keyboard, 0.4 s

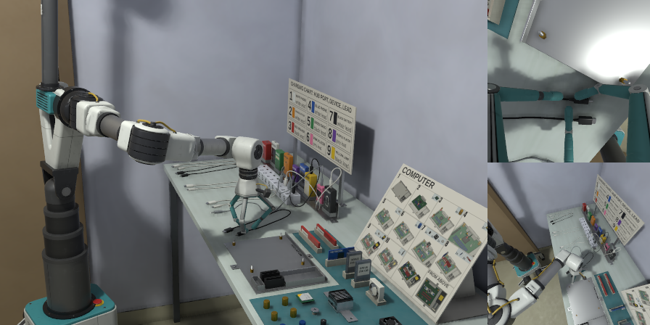R 22 803 1693, 0 100 0, -96 0 -27, 23, tips 0 -18 167, 16 9 168, -15 9 167. Base. Camera 796, 0 31 95, 100 -1 0

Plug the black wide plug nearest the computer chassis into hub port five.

> r11
